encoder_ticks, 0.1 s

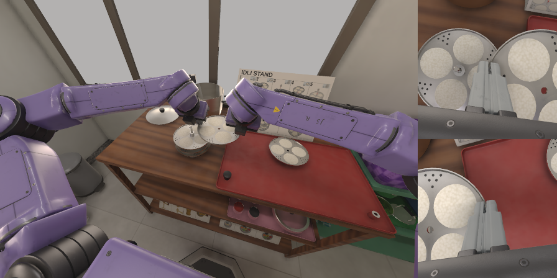R joints 116 16 87 96 50 104 49, 528 23 957, 55 0 -84, -2 -100 -1, 2. L joints 133 53 68 117 63 88 36, 531 184 958, 56 -1 -83, -2 -100 0, 2. Torso joints 568. Base. Head 17 45. Camera 128 23 1286, 68 21 -71, 29 -96 0
3367,2234,3042,3143,2613,3236,2601,2,3562,2650,2825,3376,2765,3050,2461,2,568,0,0,2048,2241,2560

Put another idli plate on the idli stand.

3365,2132,3040,3043,2612,3239,2602,0,3577,2724,2798,3372,2762,3048,2384,0,568,0,0,2048,2241,2560
